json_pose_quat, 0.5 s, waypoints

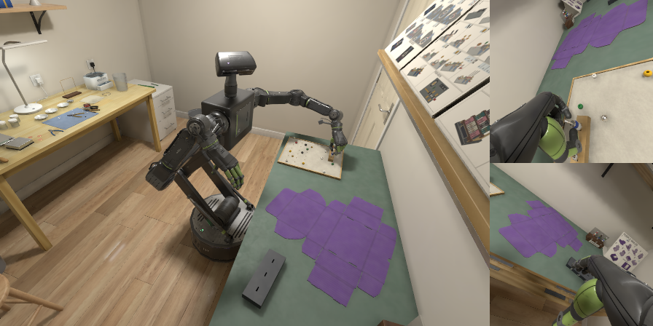R 256 -441 251, 0 0 -100, 100 0 0, 96, tips 15 -12 123, 21 106 124, 4 106 125, -13 107 122, -28 104 102. L 579 275 58, 0 1 -100, -63 78 0, 11, tips 18 -28 107, 18 -64 107, 7 -44 66, -10 -42 58, -22 -41 53. Base. Camera 588 -1036 835, -32 73 -60, 89 45 6
{"right": {"position": [0.256, -0.441, 0.251], "rotation": [0.001, -0.707, -0.707, 0.000], "gripper": 0.096, "thumb": [0.015, -0.012, 0.123], "index": [0.021, 0.106, 0.124], "middle": [0.004, 0.106, 0.125], "ring": [-0.013, 0.107, 0.122], "little": [-0.028, 0.104, 0.102]}, "left": {"position": [0.579, 0.275, 0.058], "rotation": [0.002, -0.335, 0.942, 0.002], "gripper": 0.011, "thumb": [0.018, -0.028, 0.107], "index": [0.018, -0.064, 0.107], "middle": [0.007, -0.044, 0.066], "ring": [-0.010, -0.042, 0.058], "little": [-0.022, -0.041, 0.053]}, "base": [0.000, 0.000, 0.000]}

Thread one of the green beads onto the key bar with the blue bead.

{"right": {"position": [0.256, -0.440, 0.251]}, "left": {"position": [0.579, 0.275, 0.079], "gripper": 0.012, "thumb": [0.018, -0.027, 0.107], "index": [0.017, -0.066, 0.107], "middle": [0.006, -0.044, 0.073], "ring": [-0.010, -0.040, 0.064], "little": [-0.022, -0.040, 0.057]}}
